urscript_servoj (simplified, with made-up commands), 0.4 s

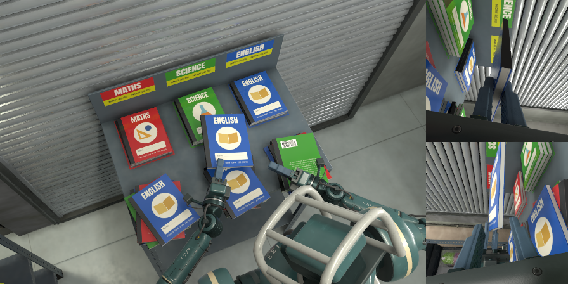R joints -10 49 -28 127 -45 -4 -27, 413 -120 1024, 76 64 -2, 17 -23 -96, 36. L joints 15 34 -51 119 -35 -30 -32, 481 41 1032, 87 -50 -4, -4 -14 99, 12. Torso joints 484. Base. Camera -15 287 2302, 41 -18 -90, -37 -93 2
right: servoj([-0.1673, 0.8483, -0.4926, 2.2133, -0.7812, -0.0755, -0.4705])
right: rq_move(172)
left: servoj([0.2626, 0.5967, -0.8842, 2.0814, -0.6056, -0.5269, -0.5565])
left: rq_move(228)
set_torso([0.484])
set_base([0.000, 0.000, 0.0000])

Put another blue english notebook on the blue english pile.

right: servoj([-0.1707, 0.3470, -0.6609, 2.2065, -0.9104, -0.5136, -0.5893])
left: servoj([0.1161, 0.3389, -0.7965, 2.0467, -0.8517, -0.6795, -0.4842])
left: rq_move(255)
